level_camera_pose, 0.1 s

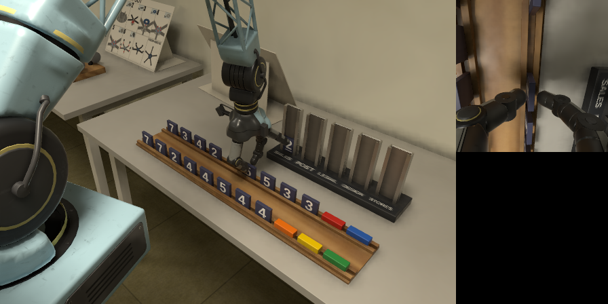R 58 616 855, 8 99 9, 69 -12 71, 14, tips 0 -20 175, 30 124 158, 0 17 177, -30 124 158. Camera 678, 0 56 83, 100 0 0
R515654464508599509569488571014t500500500i500500500m500500500r500500500

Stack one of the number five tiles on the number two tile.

R515656464508599509569488571009t500504501i500500499m500498502r500501500
